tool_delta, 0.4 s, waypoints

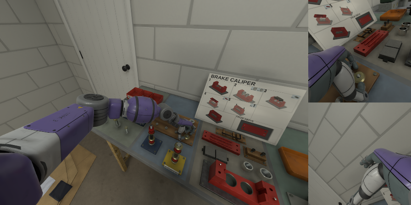R 344 54 216, -75 9 66, 63 -21 75, 96, tips 15 -12 123, 21 106 124, 4 106 125, -13 107 122. L 184 511 324, 19 93 -33, -89 3 -45, 23, tips 17 -21 106, 17 -73 108, 6 -44 74, -10 -40 66. Base. Camera 523, 0 63 78, 100 0 0

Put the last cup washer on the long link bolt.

R500500500 L500500500500500500492t500495500i500508500m500500500r500500500 B500500500
